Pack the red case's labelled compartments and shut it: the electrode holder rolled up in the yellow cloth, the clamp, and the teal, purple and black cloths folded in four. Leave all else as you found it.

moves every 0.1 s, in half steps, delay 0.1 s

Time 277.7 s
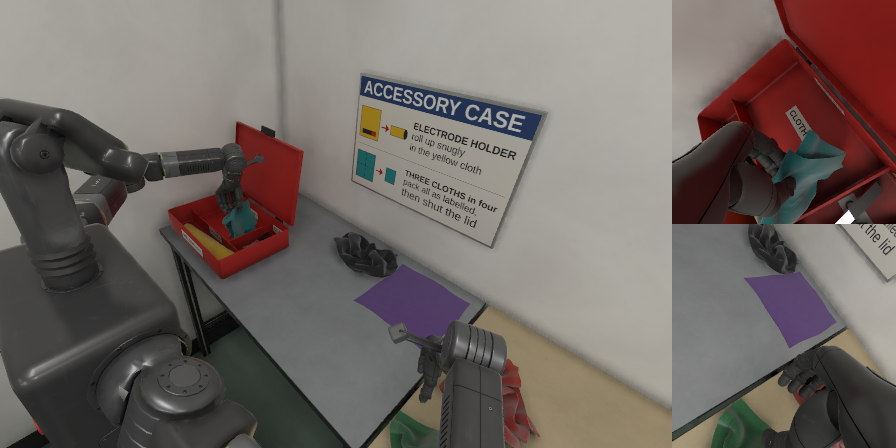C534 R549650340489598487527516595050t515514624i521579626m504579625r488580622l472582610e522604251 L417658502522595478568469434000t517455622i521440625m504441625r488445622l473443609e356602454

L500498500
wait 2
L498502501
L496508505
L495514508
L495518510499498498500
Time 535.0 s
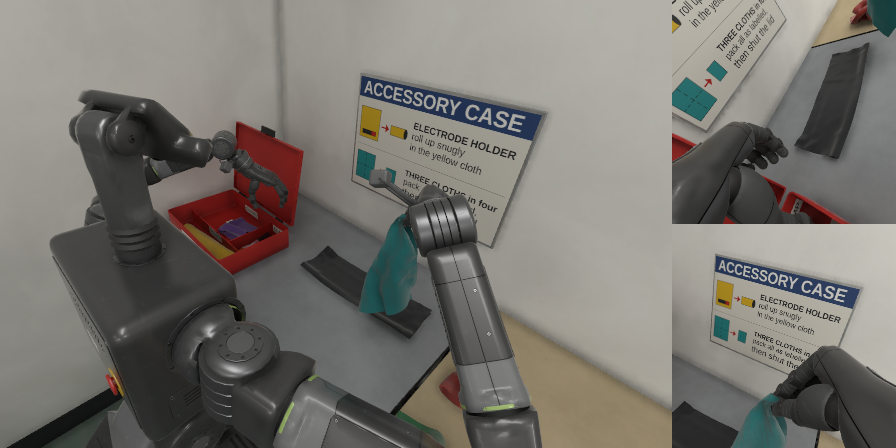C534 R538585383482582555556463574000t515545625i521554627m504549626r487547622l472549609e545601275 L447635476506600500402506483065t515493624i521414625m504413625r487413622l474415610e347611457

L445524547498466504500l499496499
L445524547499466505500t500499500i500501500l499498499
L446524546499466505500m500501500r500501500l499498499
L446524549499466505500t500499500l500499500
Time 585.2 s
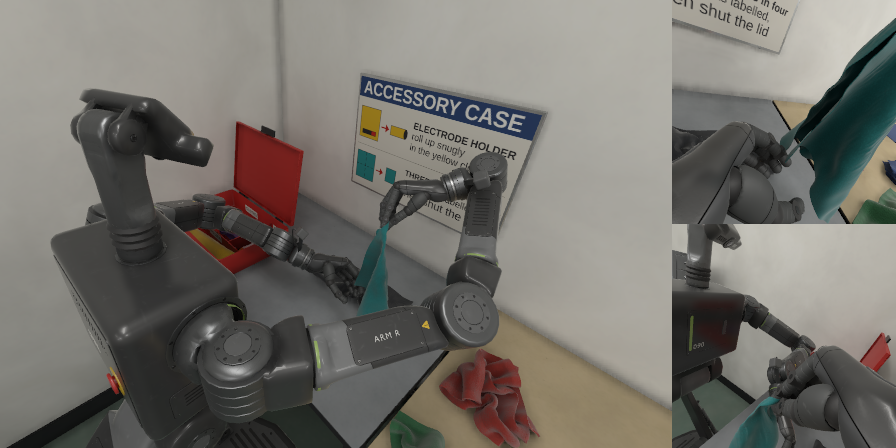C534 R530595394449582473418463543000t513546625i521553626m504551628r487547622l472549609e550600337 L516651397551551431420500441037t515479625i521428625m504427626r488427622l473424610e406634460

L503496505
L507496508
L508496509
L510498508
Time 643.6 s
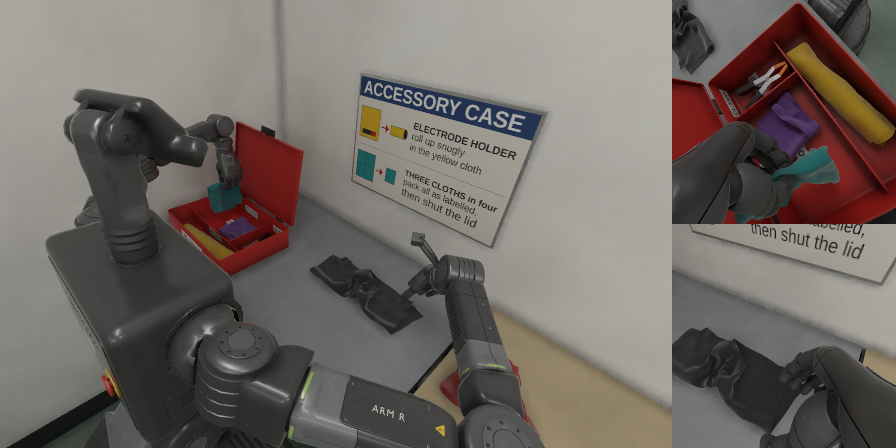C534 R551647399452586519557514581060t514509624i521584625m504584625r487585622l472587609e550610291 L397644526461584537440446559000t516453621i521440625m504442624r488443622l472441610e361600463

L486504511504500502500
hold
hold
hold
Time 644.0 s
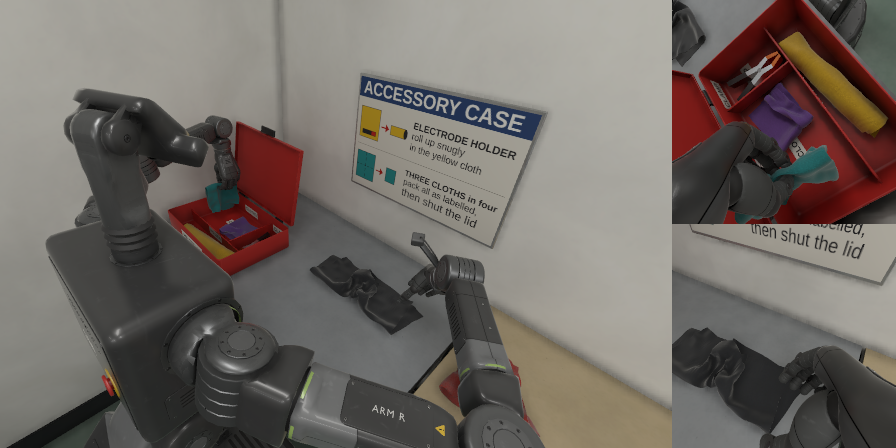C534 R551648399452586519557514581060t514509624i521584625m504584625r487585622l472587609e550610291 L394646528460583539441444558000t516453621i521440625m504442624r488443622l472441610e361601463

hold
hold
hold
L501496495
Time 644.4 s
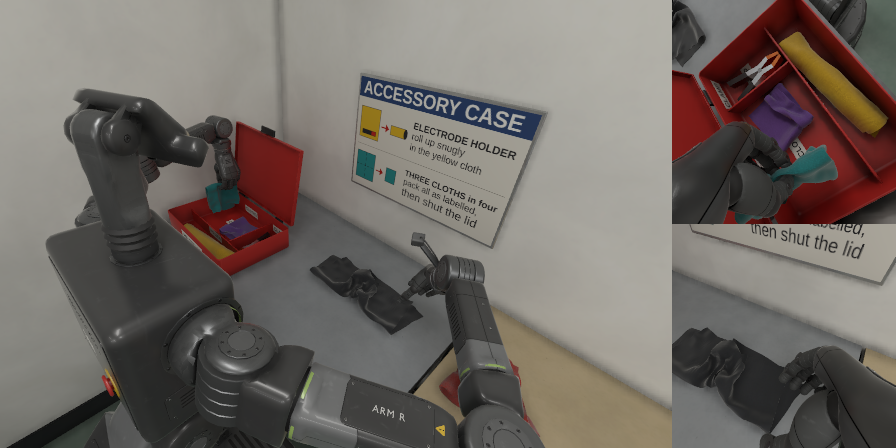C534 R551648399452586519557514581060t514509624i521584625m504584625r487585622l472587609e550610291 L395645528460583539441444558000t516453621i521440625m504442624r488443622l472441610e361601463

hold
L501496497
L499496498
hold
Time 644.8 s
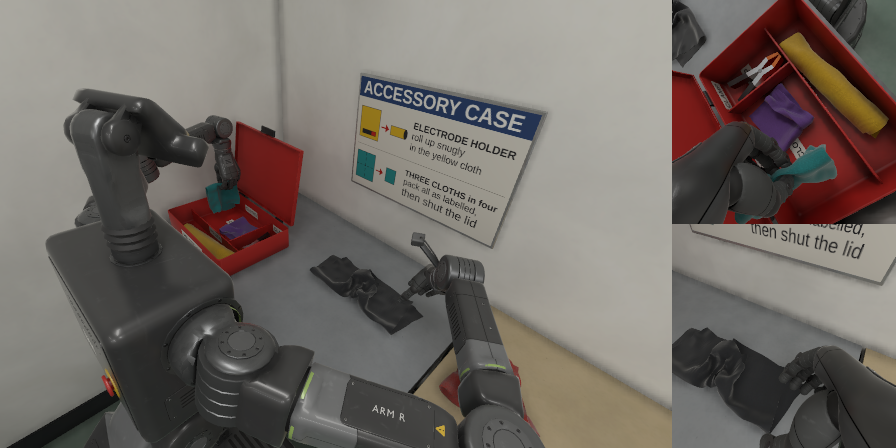C534 R551648399452586519557514581060t514509624i521584625m504584625r487585622l472587609e550610292 L395645528460583539441444558000t516453621i521440625m504442624r488443622l472441610e361601463

hold
hold
hold
hold
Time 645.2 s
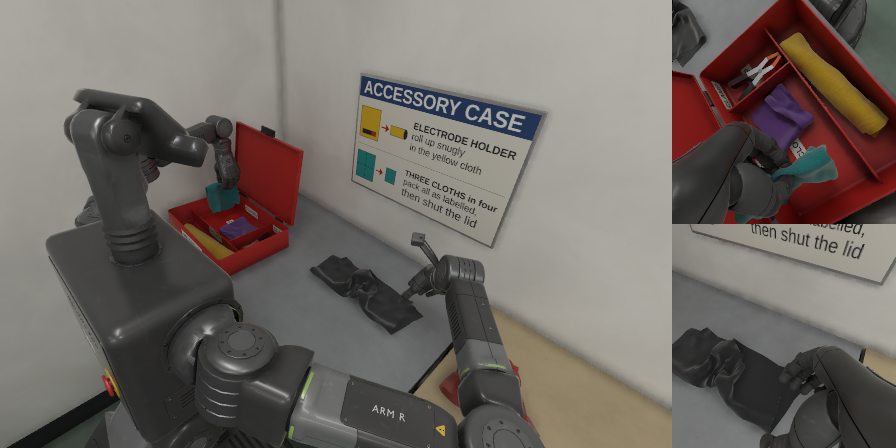C534 R551648399452586519557514581060t514509624i521584625m504584625r487585622l472587609e550610292 L395645528460583539441444558000t516453621i521440625m504442624r488443622l472441610e361601463

hold
hold
hold
hold
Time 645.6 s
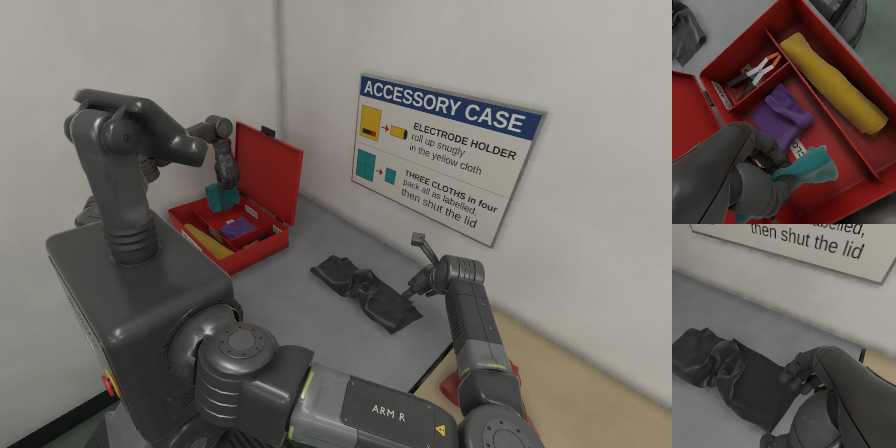C534 R551648399452586519557514581060t514509624i521584625m504584625r487585622l472587609e550610292 L395645528460583539441444558000t516453621i521440625m504442624r488443622l472441610e361601463

hold
hold
hold
L499498498
L496500500
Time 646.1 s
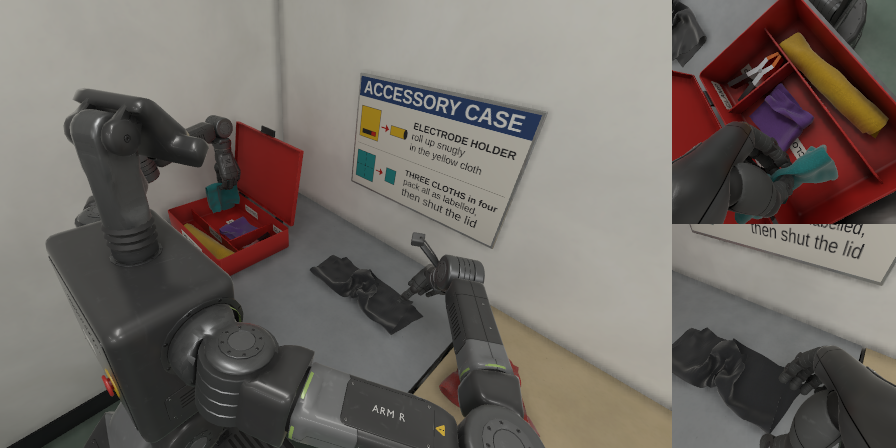C534 R551648399452586519557514581060t514509624i521584625m504584625r487585622l472587609e550610292 L395645528460583539441444558000t516453621i521440625m504442624r488443622l472441610e361601463

L493502504503500501500
L491504505504500502500
L493504504
L492502502502500503500e501494502
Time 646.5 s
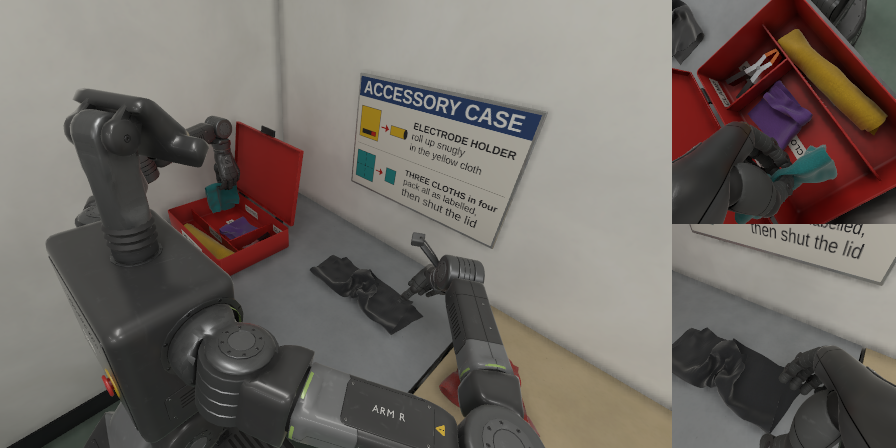C534 R551648399452586519557514581060t514509624i521584625m504584625r487585622l472587609e550610291 L393646529459582540441443557000t516453621i521440625m504442624r488443622l472441610e361601463

L492502502
L491502505504500502500
L491504505
L490504503504500502500
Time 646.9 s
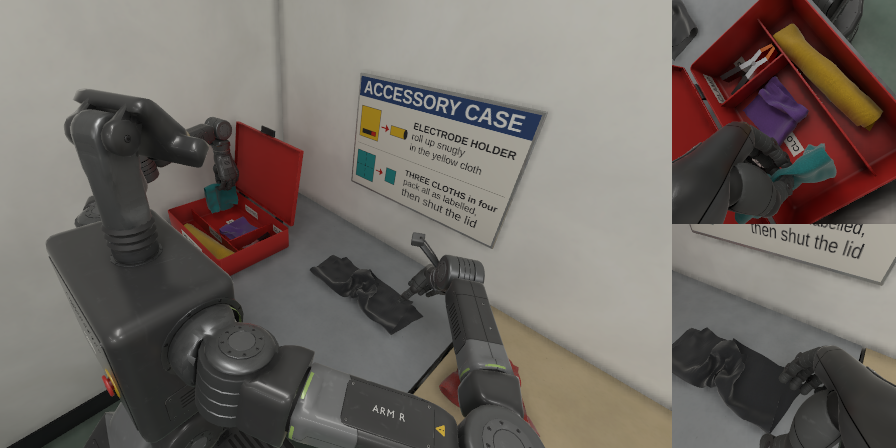C534 R551648399452586519557514581060t514509624i521584625m504584625r487585622l472587609e550610292 L392647531458581541442441556000t516453621i521440625m504442624r488443622l472441610e361601463

L490504503
L493502504501500502500
L493502504501500502500
L493504504504500502500
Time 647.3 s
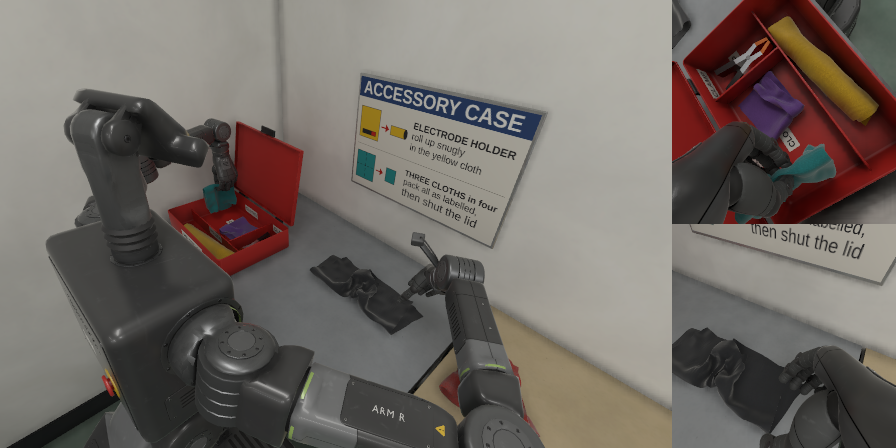C534 R551647399452586519557514581060t514509624i521584625m504584625r487585622l472587609e550610292 L390648532457580542443440555000t516453621i521440625m504442624r488443622l472441610e361601463

L491504505504500502500
L491502505
L493502504502500503500
L492502502
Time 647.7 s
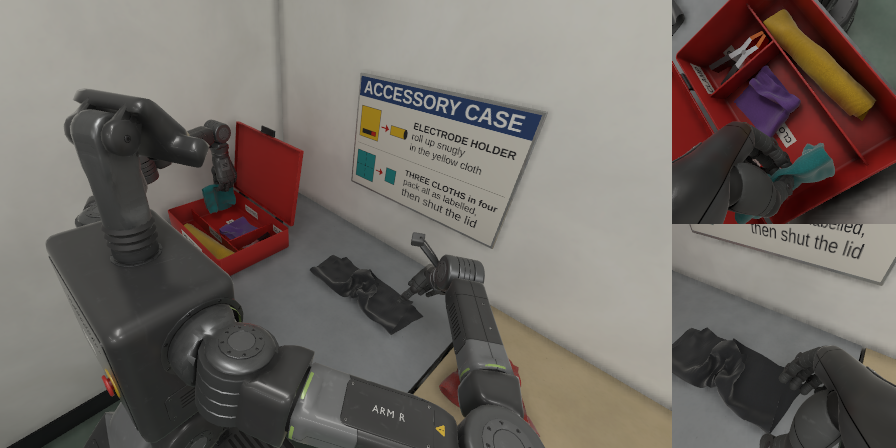C534 R551648399452586519557514581060t514509624i521584625m504584625r487585622l472587609e550610292 L389650534455578543444438554000t516453621i521440625m504442624r488443622l472441610e361601463

L492502502504500502500
L490504503
L491504505503500501500
L493504504502500503500
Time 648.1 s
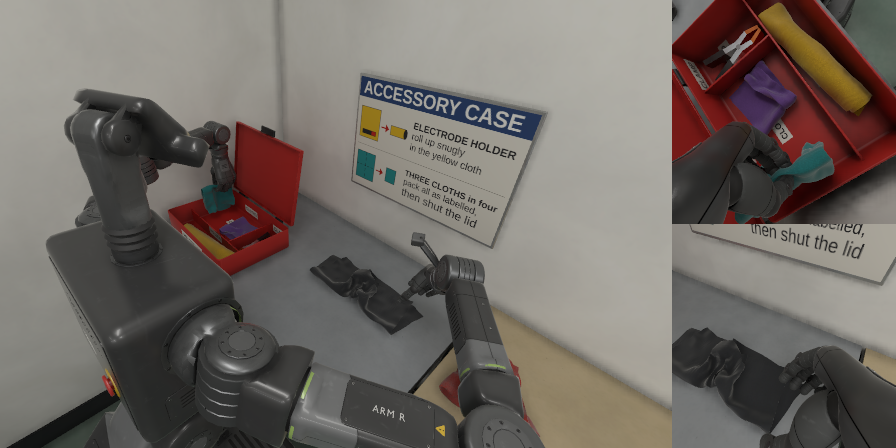C534 R551648399452586519557514581060t514509624i521584625m504584625r487585622l472587609e550610292 L387651535454577545445436553000t516453621i521440625m504442624r488443622l472441610e361602463

L493504504
L493506504502500503500
L493506504
L494506501503500501500
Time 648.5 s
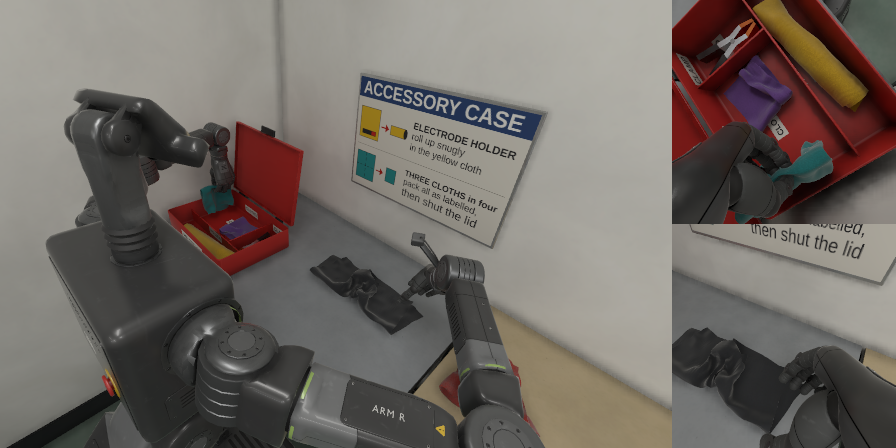C534 R551648399452586519557514581060t514509624i521584625m504584625r487585622l472587609e550610292 L385653536452575546446434552000t516453621i521440625m504442624r488443622l472441610e361602463

L492504502503500501500
L493504504504500502500
L495506503
L496508500
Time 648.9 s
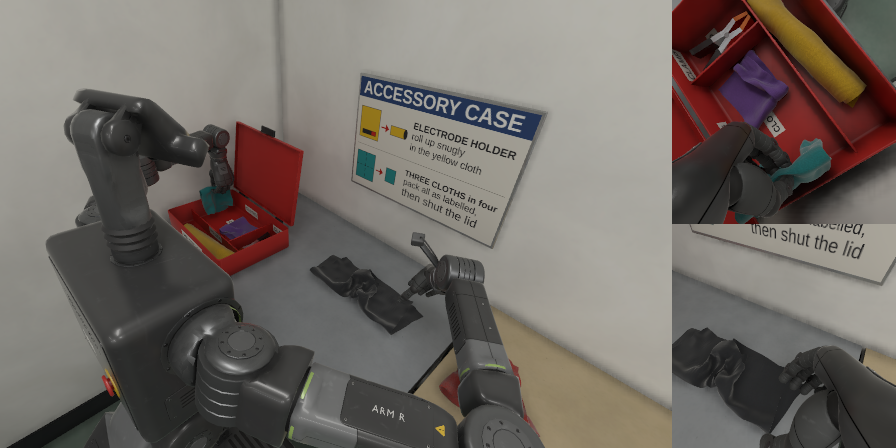C534 R551648399452586519557514581060t514509624i521584625m504584625r487585622l472587609e550610292 L384654537452574547447433551000t516453621i521440625m504442624r488443622l472441610e361603463

L496508500501500502500
L496506500
L497506502503500501500
L497508502503500501500
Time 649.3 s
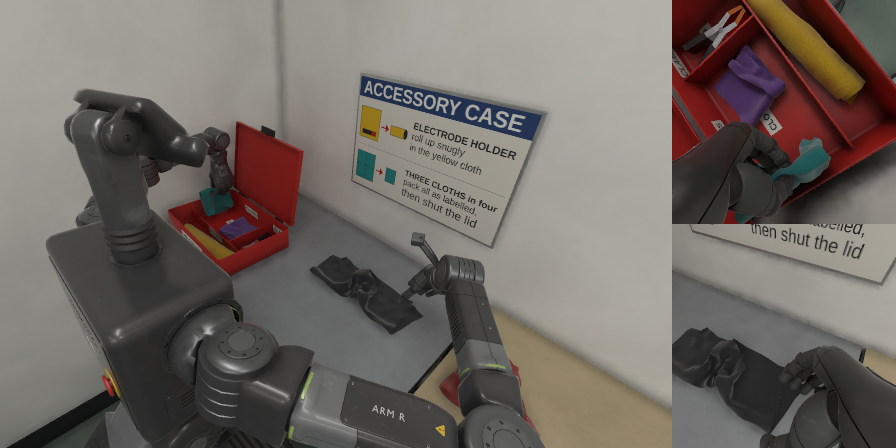C534 R551648399452586519557514581060t514509624i521584625m504584625r487585622l472587609e550610292 L383656538451573547448432551000t516453621i521440625m504442624r488443622l472441610e361604463

L494508501
L496508500502500503500
L497508502
L498508501
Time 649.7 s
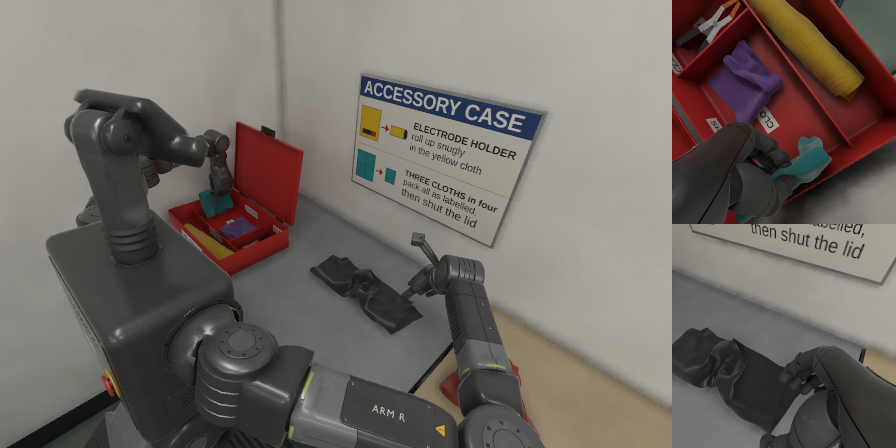C534 R551648399452586519557514581060t514509624i521584625m504584625r487585622l472587609e550610292 L382659539450571549449430550000t516453621i521440625m504442624r488443622l472441610e361605463

L496506500503500501500
L497502499
hold
hold
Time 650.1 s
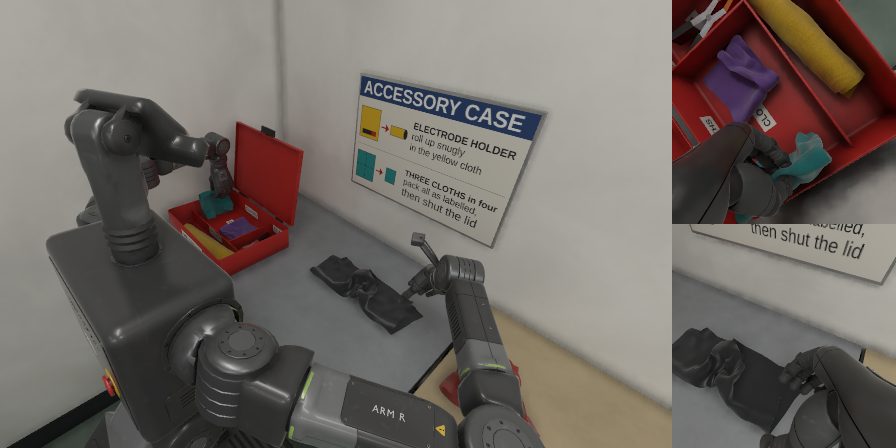C534 R551648399452586519557514581060t514509624i521584625m504584625r487585622l472587609e550610292 L382660540449571549449429549000t516453621i521440625m504442624r488443622l472441610e361605463

hold
hold
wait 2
L503500493
L510500489
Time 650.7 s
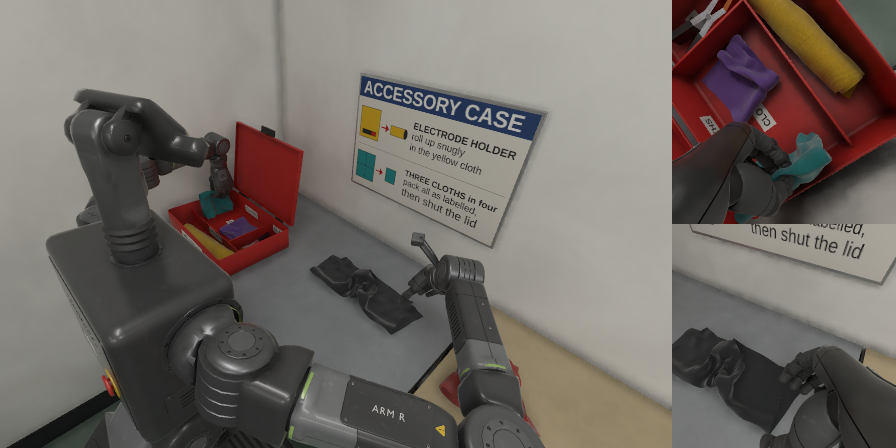C534 R551648399452586519557514581060t514509624i521584625m504584625r487585622l472587609e550610292 L382660540449571549449429549000t516453621i521440625m504442624r488443622l472441610e361605463

L514502485499500498500
L516502481
L519504477497500499500
L522506478497502499500
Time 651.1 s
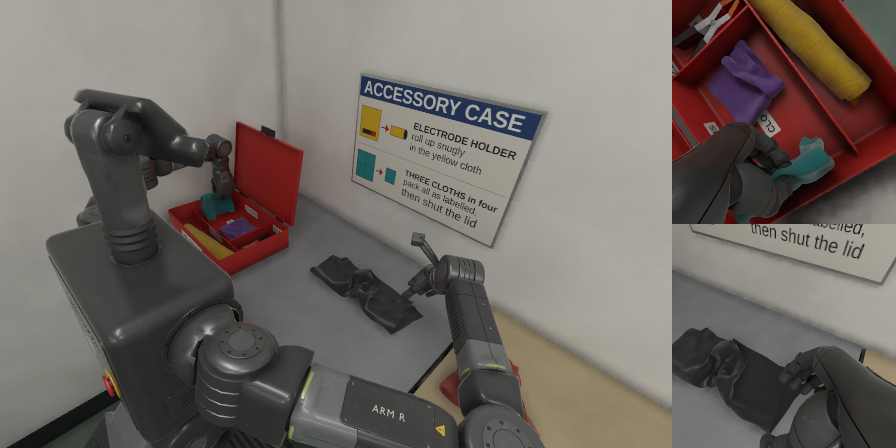C534 R551648399452586519557514581060t514509624i521584625m504584625r487585622l472587609e550610292 L386662536450571549448430550000t516453621i521440625m504442624r488443622l472441610e360606463

L522510478
L520512479499500498500
L520514479498500497500
L518514480e497498499
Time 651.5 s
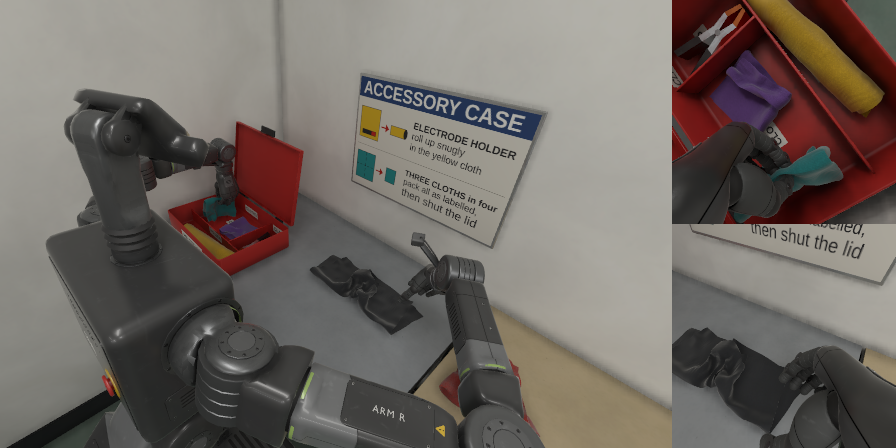C534 R551648399452586519557514581060t514509624i521584625m504584625r487585622l472587609e550610292 L390664533451572548448431551000t516453621i521440625m504442624r488443622l472441610e359606463

L518514480496500498500
L518514480
L518516480498500497500
L516516481498500497500
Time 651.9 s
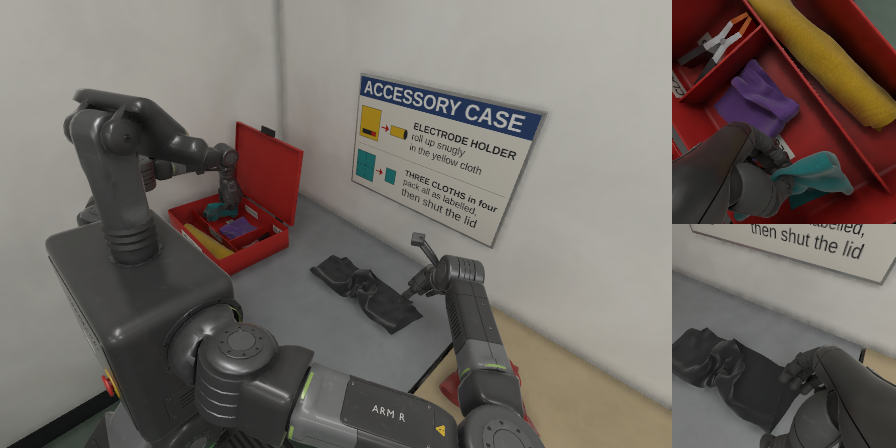C534 R551648399452586519557514581060t514509624i521584625m504584625r487585622l472587609e550610291 L394668528452574547447433552000t516453621i521440625m504442624r488443622l472441610e359607462

L516516481495500496500
L516518481495500496500
L516516484497500495500
L514514485497500495500
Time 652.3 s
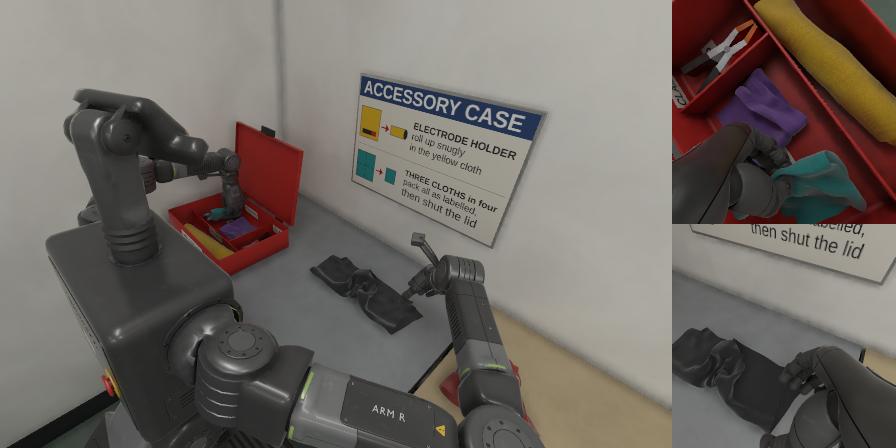C534 R551648399452586519557514581060t514509624i521584625m504584625r487585622l472587609e550610292 L398673525454577544445436554000t516453621i521440625m504442624r488443622l472441610e359609462

L511512487
L508508490498500497500
L505502492
hold
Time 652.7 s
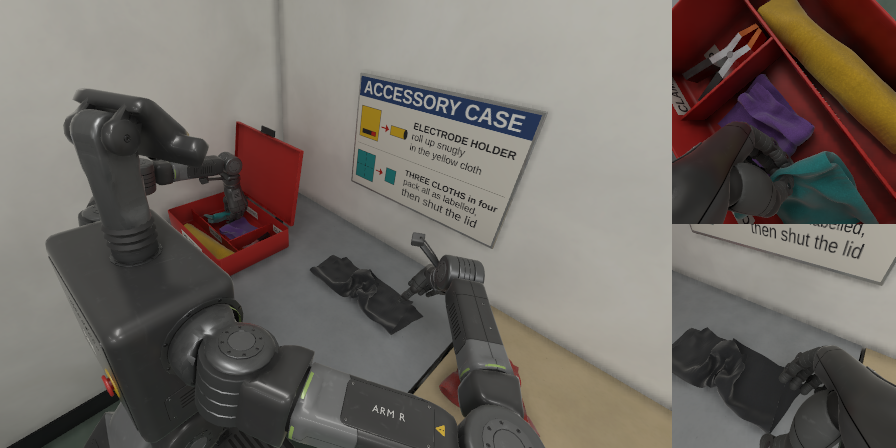C534 R551648399452586519557514581060t514509624i521584625m504584625r487585622l472587609e550610292 L400675523456579543444438555000t516453621i521440625m504442624r488443622l472441610e359609462

L499498498
hold
hold
hold
L501500495
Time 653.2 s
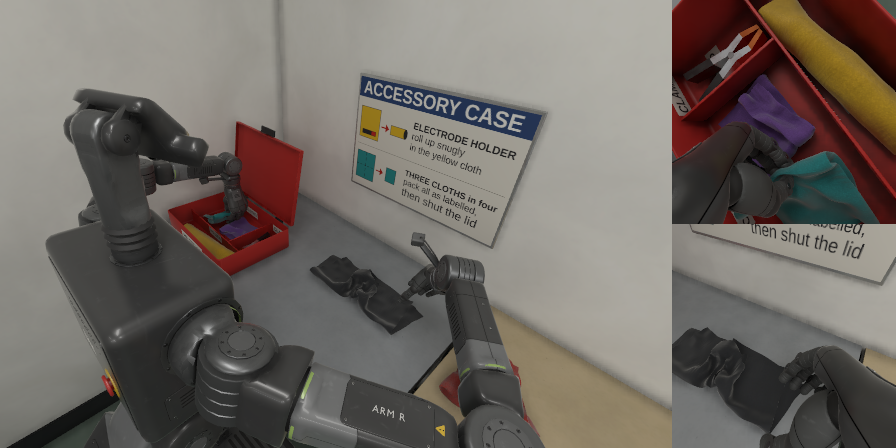C534 R551648399452586519557514581060t514509624i521584625m504584625r487585622l472587609e550610291 L400675523456579543443439555000t516453621i521440625m504442624r488443622l472441610e359609462

L505502492
L507506489497500499500
L511508487496500498500
L512508486
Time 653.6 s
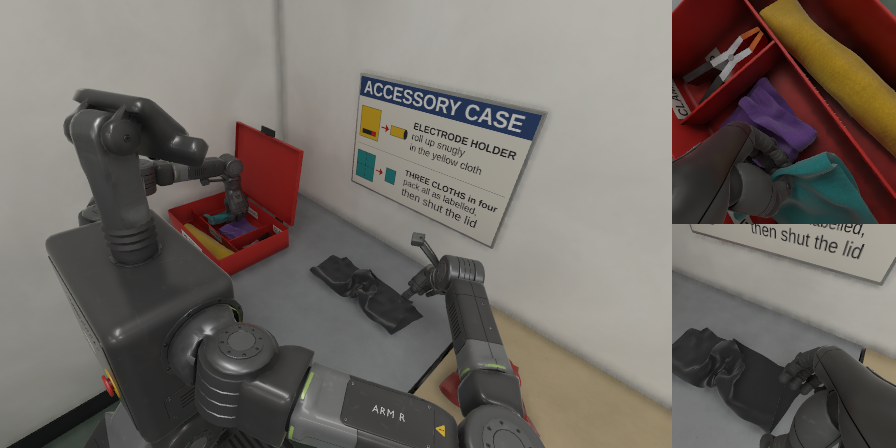C534 R551648399452586519557514581060t514509624i521584625m504584625r487585622l472587609e550610291 L401677521457580542443440556000t516453621i521440625m504442624r488443622l472441610e359610462

L512508486499500498500
L509506488499500498500
L506504491
L504500495499498498500
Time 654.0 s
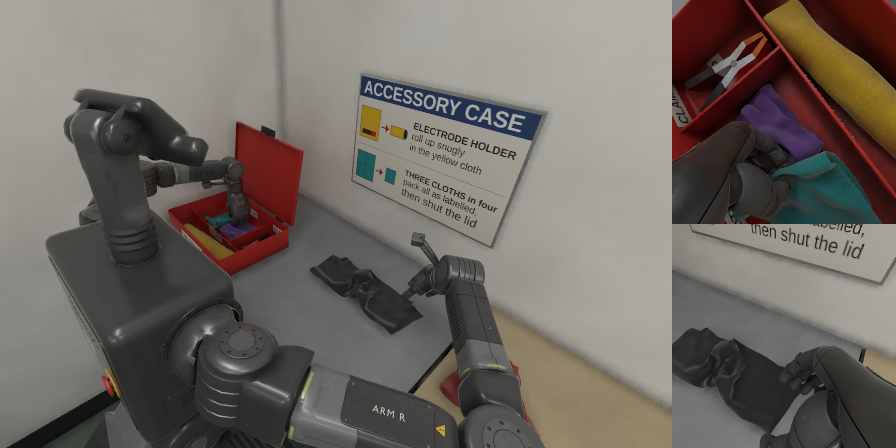C534 R551648399452586519557514581060t514509624i521584625m504584625r487585622l472587609e550610291 L403678519457580541443441556000t516453621i521440625m504442624r488443622l472441610e359611462

hold
L499498498
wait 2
L500496496
L503496493
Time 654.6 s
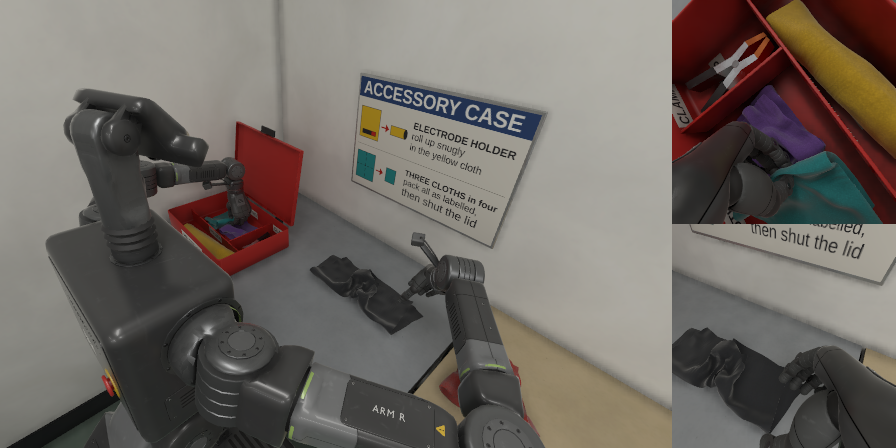C534 R551648399452586519557514581060t514509624i521584625m504584625r487585622l472587609e550610291 L404679519458581541442441556000t516453621i521440625m504442624r488443622l472441610e360611462

L508496490
L510496489500502500500
L511496487
L509496488
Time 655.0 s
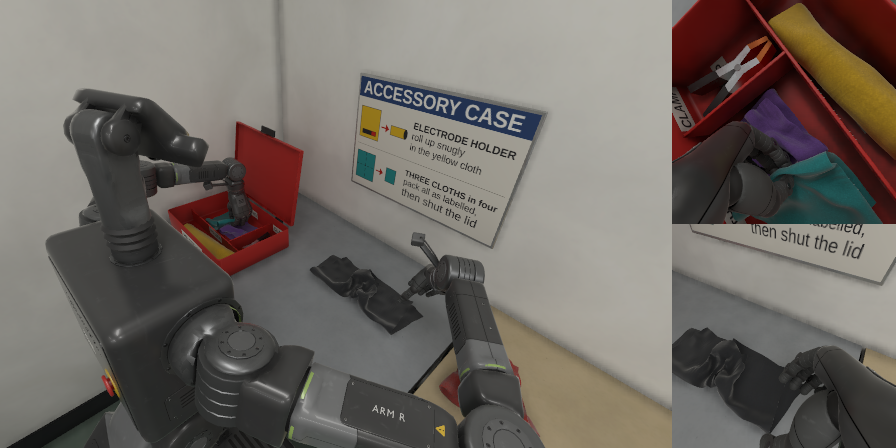C534 R551648399452586519557514581060t514509624i521584625m504584625r487585622l472587609e550610291 L405678517458581541442441557000t516453621i521440625m504442624r488443622l472441610e360611462

L507496489
L505496492
hold
hold
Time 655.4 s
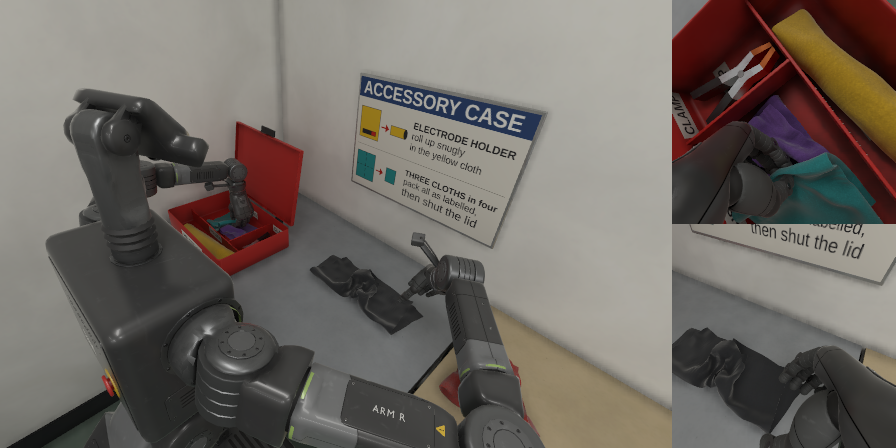C534 R551648399452586519557514581060t514509624i521584625m504584625r487585622l472587609e550610291 L407678515458581541442441557000t516453621i521440625m504442624r488443622l472441610e360611462

hold
hold
L495488503
L489478509499500498500
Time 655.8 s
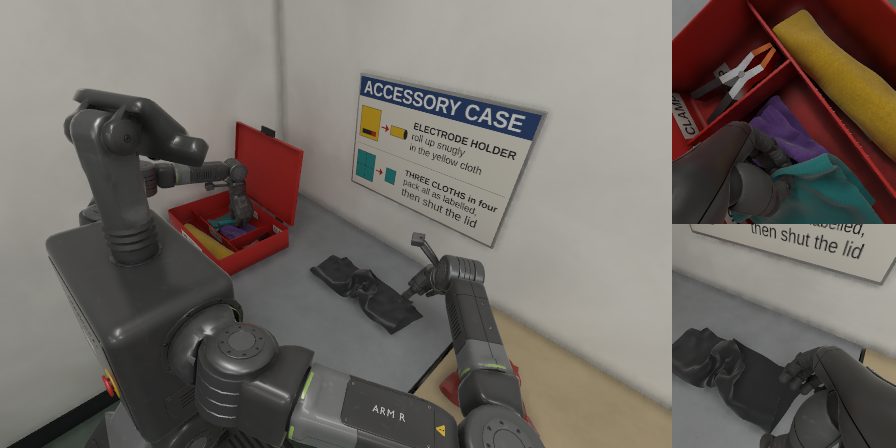C534 R551648399452586519557514581060t514509624i521584625m504584625r487585622l472587609e550610291 L407678515458581541442441557000t516453621i521440625m504442624r488443622l472441610e360611462

L483468515
L478462518498500497500
L476456519498498497500
L478450518497498495500
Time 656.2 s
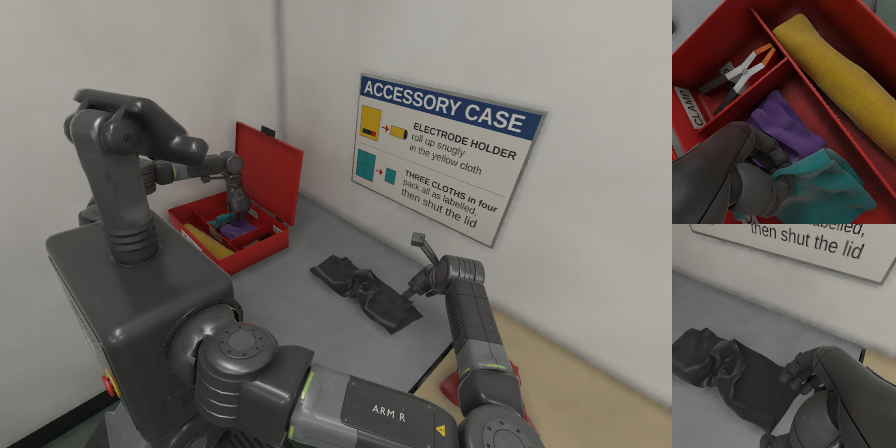C534 R551648399452586519557514581060t514509624i521584625m504584625r487585622l472587609e550610291 L403672519459582540441443557000t516453621i521440625m504442624r488443622l472441610e359609462

L484444512497496495500e496478500
L491440505496492493500
L496438500494490494500
L496438498493490492500
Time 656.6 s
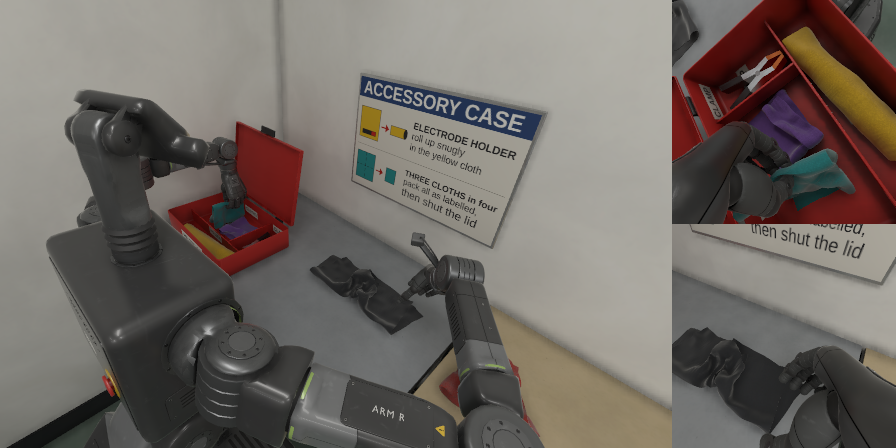C534 R551648399452586519557514581060t514509624i521584625m504584625r487585622l472587609e550610292 L400659521461586535436448556000t516453621i521440625m504442624r488443622l472441610e358605462

L498442497493490492500
L498448497493486492500
L501462495495480491500
L503474493496472489500
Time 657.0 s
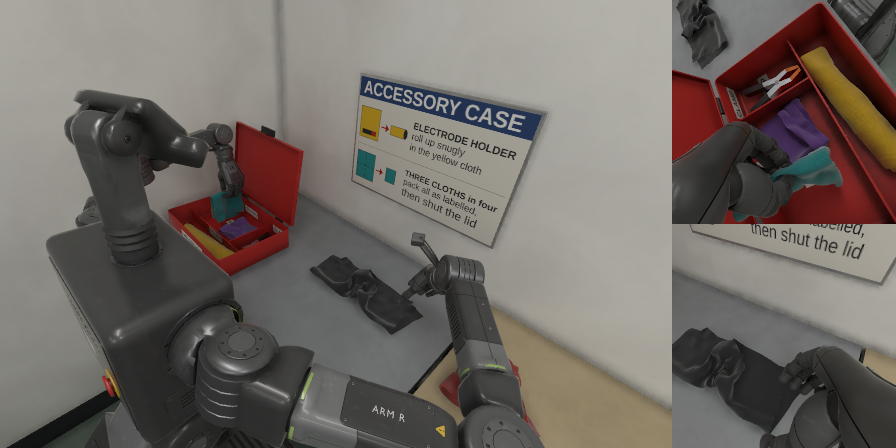C534 R551647399452586519557514581060t514509624i521584625m504584625r487585622l472587609e550610292 L400649521464589527427455551000t516453621i521440625m504442624r488443622l472441610e358602462

L503482493497470488500
L503484493497468488500
L502486492497468488500
L502486492497468488500
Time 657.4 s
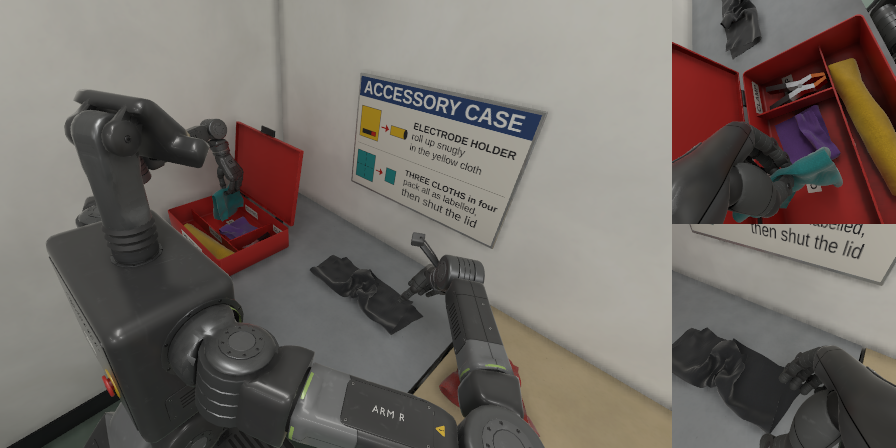C534 R551648399452586519557514581060t514509624i521584625m504584625r487585622l472587609e550610292 L401646519467593516414463534000t516453620i521440625m504442624r488443622l472441610e354602461

L504486491497470488500
L502486492497470488500
L503486493496468486500
L503486493496468486500
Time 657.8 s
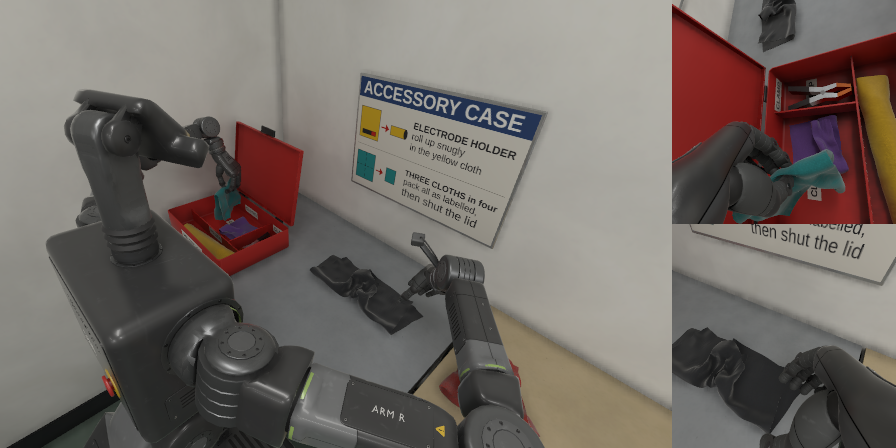C534 R551648399452586519557514581060t514509624i521584625m504584625r487585622l472587609e550610292 L402644518473596507405472514000t515453620i521440625m504442624r488443622l472441610e350603459

L504486491496468486500
L502486492497470488500
L500488493498468489500
L500492496500468488500
